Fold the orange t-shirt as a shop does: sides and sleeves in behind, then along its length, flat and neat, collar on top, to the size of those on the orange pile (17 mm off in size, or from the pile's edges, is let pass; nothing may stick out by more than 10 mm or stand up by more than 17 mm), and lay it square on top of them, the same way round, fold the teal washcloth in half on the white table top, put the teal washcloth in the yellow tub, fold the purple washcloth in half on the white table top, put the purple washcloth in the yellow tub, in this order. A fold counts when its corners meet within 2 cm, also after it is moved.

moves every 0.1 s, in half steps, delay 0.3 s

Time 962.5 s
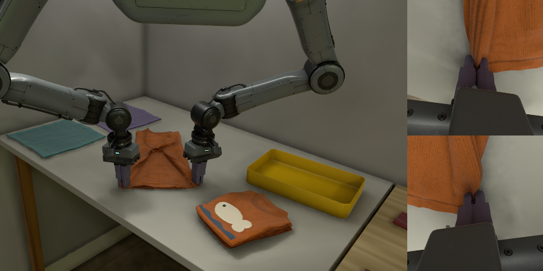C524 R501654504494600496580507559003e585565510 L447655495507600498596493472006e384561443

R492474494505518491500 L500498500498498495500
R488474492503518490500 L497496501498498495500
R488478492503520490500 L498496499499498493500
R488482489505520491500 L498496499499498493500
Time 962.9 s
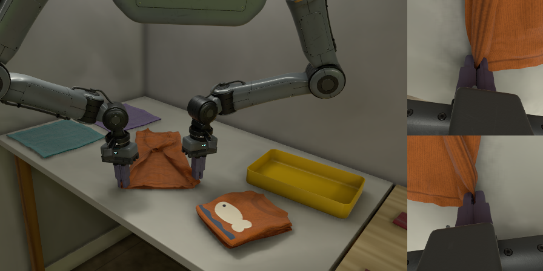C524 R500648502500600499588501548003e583567502 L447655494511599497596488473005e384561441

R485490490505520489500 L498496499498498495500
R484498492505518487500 L499496502498498495500
R479506492503516486500 L500496500500498496500
R476514490504514484500 L498496499501496494500
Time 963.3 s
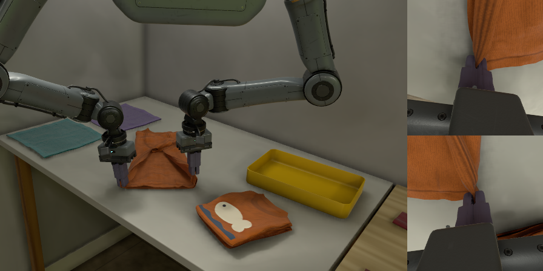C524 R498645500506600501593494536003e580569495 L446654494515599496595484474003e384560440

R473518491505514485500 L498496499499496493500
R472520493505514485500 L498496499499498493500
R474520494505512482500 L500496500501498494500
R472520493504510484500 L498496499500498496500
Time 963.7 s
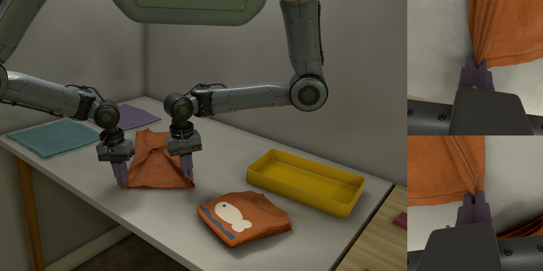C524 R493647498518598502595482525003e570573492 L446653494520598496595480476003e384560439

R474520494505508487500 L498496499500498496500
R481516497504506488500
R487510498504504493500 L500498500499500497500
R493506496502504496500
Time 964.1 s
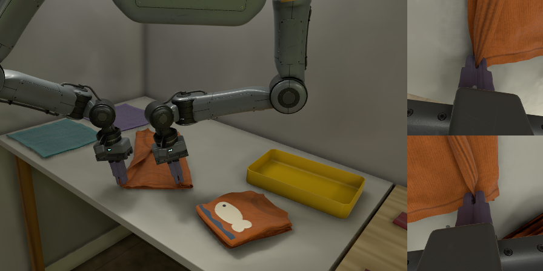C524 R486652497531595504594469515003e555576494 L446652494524597497594475478003e383559438

R498504499
hold
hold
hold
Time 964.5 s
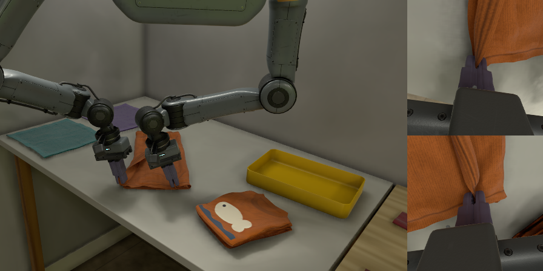C524 R484653496535594504593465511003e550576494 L446652494525597496594474478003e382559438

R497500501500500500510
R494500499499500502521
R489500499498500504500
R486500497499500506532
R484500496499500511500
R483498498498500513500
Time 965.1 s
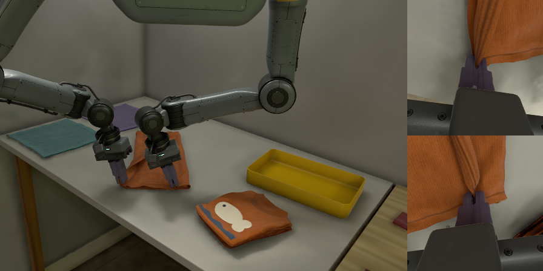C524 R484653496534594504593466512003e550576494 L446652494525597496594474478003e382559438

R483496498498500513500
R480494499499500515500
R480490499498500517500
R483484498498500517500
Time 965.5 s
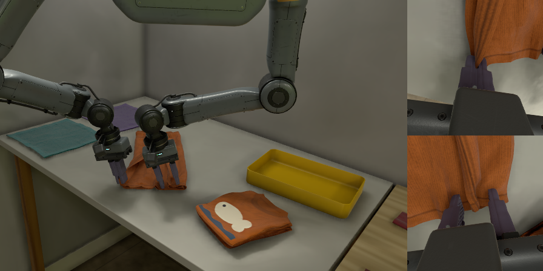C524 R480653496526596503596473512035e551576495 L446652494526597496594474478003e382559438

R488472496497500519500
R496460498496498521500
R520446501497486519500
R540436505498474513500
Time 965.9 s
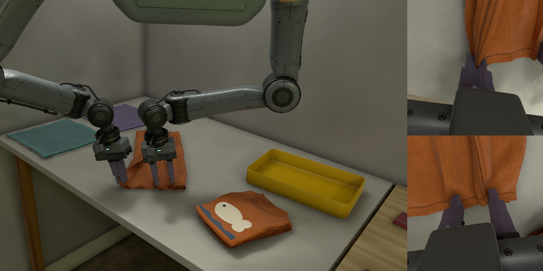C524 R476650495514599502598486512035e556576496 L446652494525597496594474478003e382559438

R547454504498470508500
R546478503498470504500e540488474
R545490505500468500500
R542494506501468498500
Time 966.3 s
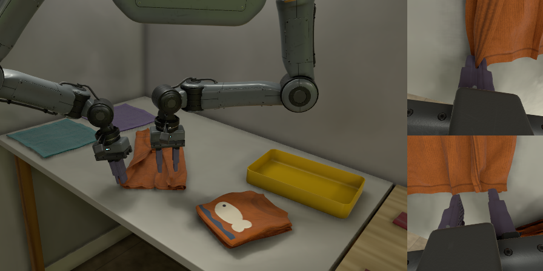C524 R481638496501600500597499525035e569573491 L446652494526597496594474478003e382559438

R541496503500470500500
R541498503500470500500
R539498502498470499500 L503498499500498500500
R536496505498472499500 L503496499501496503500
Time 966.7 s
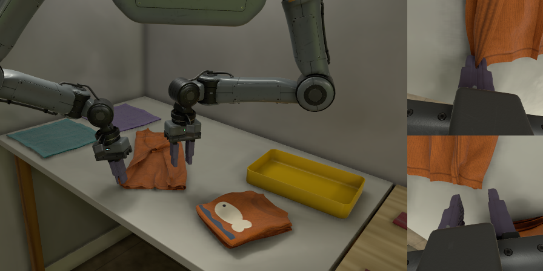C524 R491635497500600500588500548035e577570488 L446652494525597496594474478003e382559438

R535496502500472500500 L504492497500496504500
R536498505501472498500 L508488497501496507500
R536500505501472498500 L512486499501492512500
R531500500500474500500 L512484495500490513500
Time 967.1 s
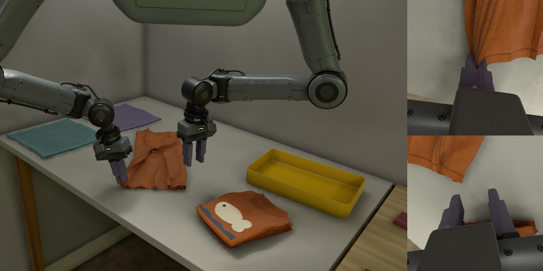C524 R498635497500600499577500564035e581568486 L446651494525597497595475479003e383558437

R530498502500474500500 L514484494501490516500
R528498503500476500500 L515484497503490517500
R526500502500476500500 L515484497501490516500
R523500503500478500500 L514486498500490518500
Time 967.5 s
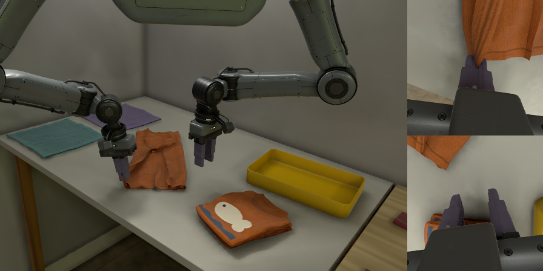C524 R506634498501600500562500579035e588565488 L448648493517598498597483484003e384559436

R523500503498480499500 L517490497499490520500
R520500501498484499500 L517492497500490518500
R512502499500490500500 L517498497498490517500
L519504498498490517500
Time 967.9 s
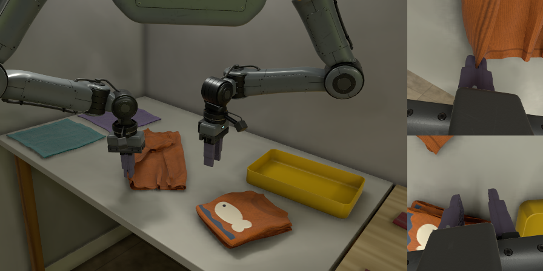C524 R512634499501600500546499589035e592562492 L452645492504600500600496492003e385560438

L524510501498490517500
L522516500500490518500
L525520499500490518500
L526520502500490518500
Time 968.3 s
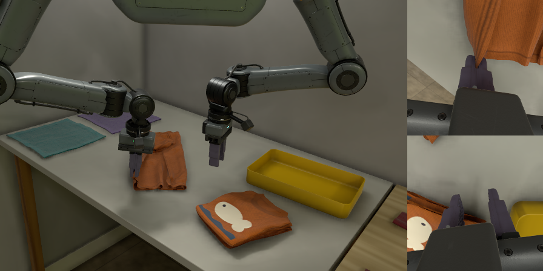C524 R515634499501600500538500592035e595561495 L456644492489599499599511500003e387566452

L526520502499492515500
L524520501499494515500
L521518502500494513500
L518514500500496509500
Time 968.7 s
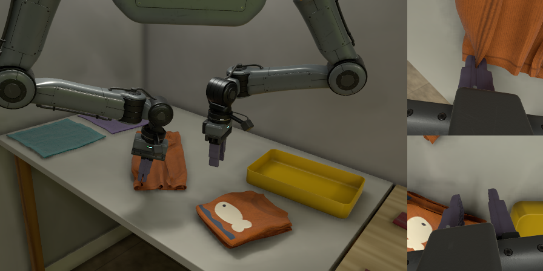C524 R514634499501600500539500592035e595561495 L462649492476597497597524508003e396571461

L511510501499498506500
L507506499500498504500
hold
hold
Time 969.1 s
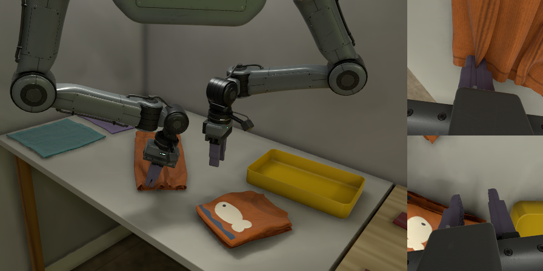C524 R515634499501600500539500592035e595561495 L466652492468594496594533511003e403574466

hold
hold
hold
L500504500501500489500
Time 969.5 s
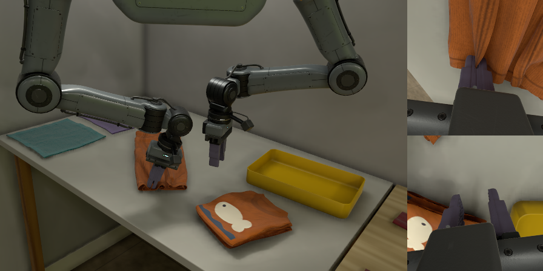C524 R514634499501600500539500592035e595561495 L467653492466594496593534512003e404574466

L498508499501500480500
L496508500503500477500
L496506500504500475500
L496508500503500477500
L496508498503500481500
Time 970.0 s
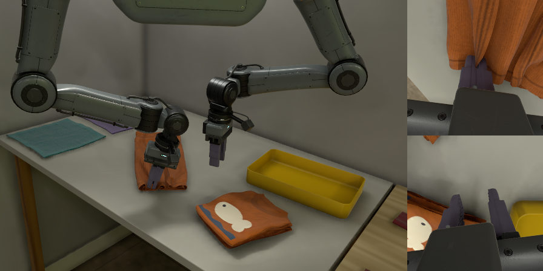C524 R514634499501600500539500592035e595561495 L467654493473596496596527512003e401573464

L496508498503500481500
L494508499502500483500
L490508497501500489500
L488508496500500496500
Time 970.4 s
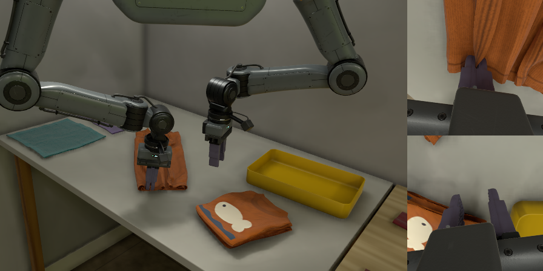C524 R514634499501600500539500592035e595561495 L466655493492600499599509513003e393569457

L487508498501500498500
L486508497
L486508497500500500500
L486510497
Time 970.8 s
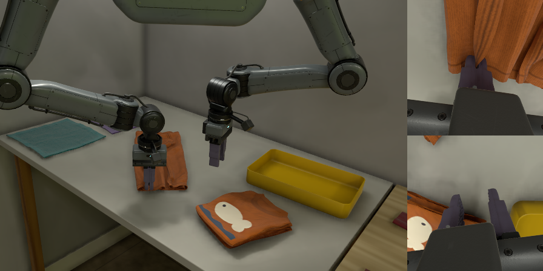C524 R515634499501600500539500592035e595561495 L465655492499600500599501513003e391568454

L486510497e491496504
L484508496e491496504
L484508496e493498501
R498500499 L488510496
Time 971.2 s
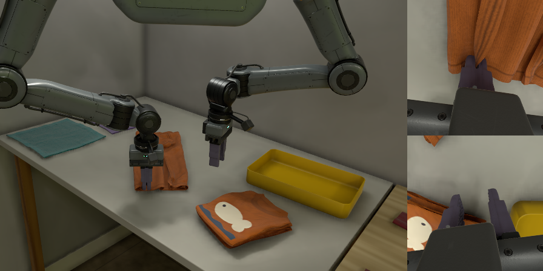C524 R515634499501600500539500592035e595561495 L463655492501600500599499513003e388567453

L490508497
hold
hold
hold
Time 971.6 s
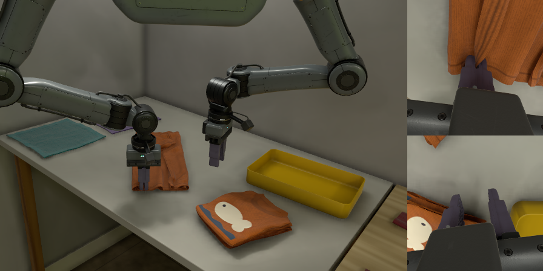C524 R514634499501600500539500592035e594561495 L462655492500600500599500513003e387566453

L495506497
L496502498499500506500
L496496498499500511500
L500490500497500514500
L504488500496500516500
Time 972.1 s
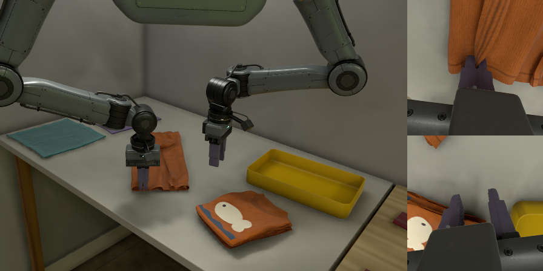C524 R514634499501600500539500592035e594561495 L461655492499600500599501512003e387566453

L509490500498500517500
L510494503498500517500
L510494503498500517500
L512496499498500517500
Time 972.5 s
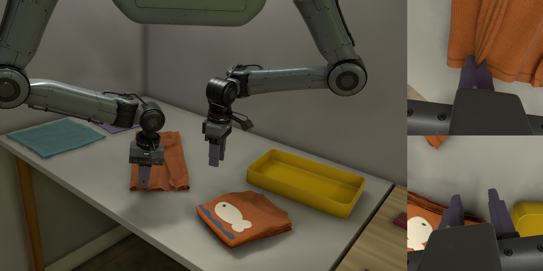C524 R514634499501600500539500592035e594561495 L461653492489599498599511512003e390568455

L511498501498500517500
L513500502496500516500
L513498502497500514500
L511498501499500511500
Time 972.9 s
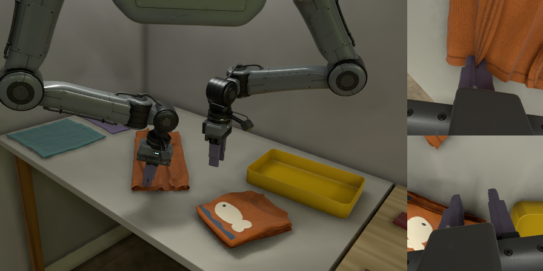C524 R514634499501600500539500592035e594561495 L464652492476597497596524512003e396571461

L506500501499500506500
hold
hold
hold
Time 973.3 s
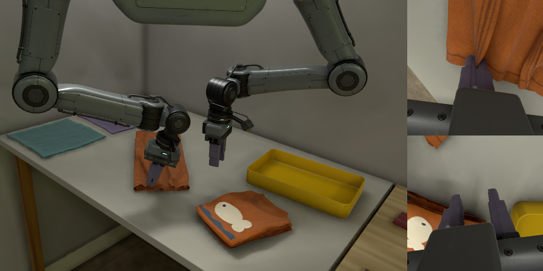C524 R514634499501600500539500592035e594561495 L466651493467594496593534512003e403574465

hold
L502500501500500500510
L504500500500500500522
L511500501501500498500
L514498503501500494533
L516496504501500489500
L515496501502500487500
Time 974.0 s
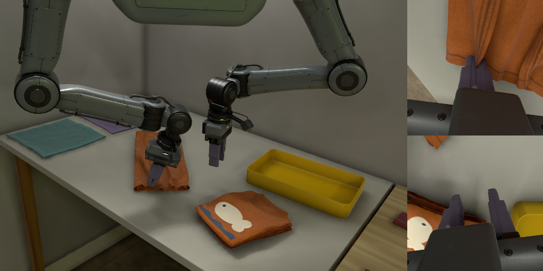C524 R514634499501600500539500592035e594561495 L467652492467594495593534512003e404574465

L517494502504500484500
L519490503503500481500
L514486503502500483500
L513480500502500483500
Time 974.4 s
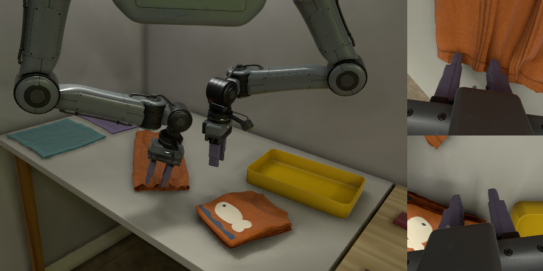C524 R514634499501600500539500592035e594561495 L470651493473596496596527512036e403574464

L509472500502500479500
L502468501502500479500
L496476500502504487500
L496486500502510496500
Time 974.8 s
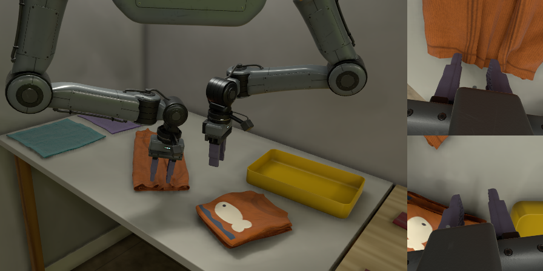C524 R514634499501600500539500592035e594561495 L474648493487599498598514512036e400572461

L494488499501518498500
L488484496499524497500
L485482495499530497500
L484482496499532497500
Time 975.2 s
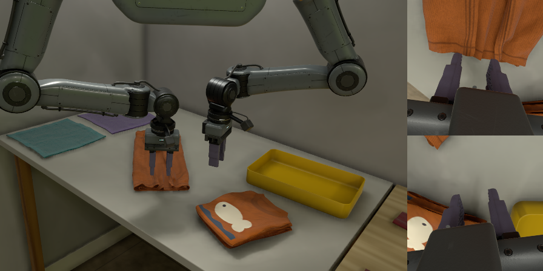C524 R514634499501600500539500592035e594561495 L473642493497600500600503509036e395570455

L486486497499532497500
L488490496501532498500
L488494496502534501500
L487498498502534501500
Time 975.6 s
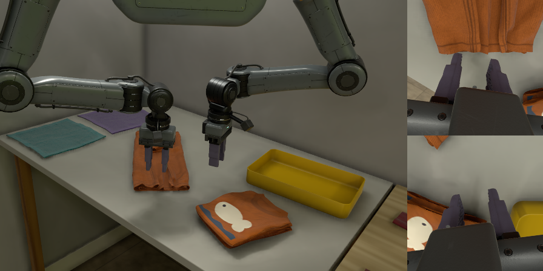C524 R514634499501600500539500592035e594561495 L470638493499600500599501484036e393568449

R497500501500498500500 L487500498502532501500
R492502498500496500500 L488502496501532503500
R486506497503492499500 L488502496503532504500
R481508497503488499500 L490502497504532502500
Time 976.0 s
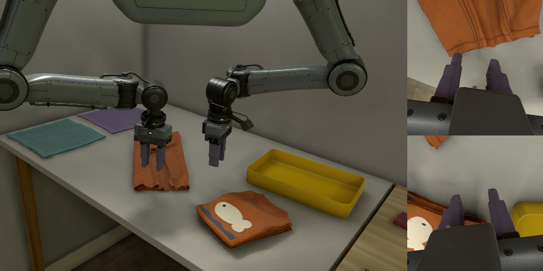C524 R514634499501600500538500592035e594561494 L467637492499600501591501459036e389567450

R475508496504484500500 L489502499504532502500
R471510492504482500500 L488502496501534503500
R471512494504480500500 L490502497501532503500
R470512493504480500500 L491504495504532502500
